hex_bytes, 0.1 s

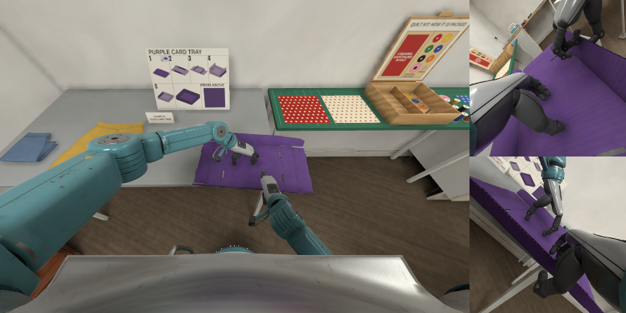R 113 583 249, -1 96 28, -3 -28 96, 27, tips 16 18 106, 16 76 107, 6 43 74. L 40 583 375, 0 100 1, -100 0 -9, 63, tips 16 -8 125, 21 -86 125, 4 -86 125. Base. Head 0 55. Camera 600, 0 82 57, 100 0 0

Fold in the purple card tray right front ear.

7D58147ED8078037F2B818008008008008008008008008008008008008008008005BD800800800800800800800800800800800800800800
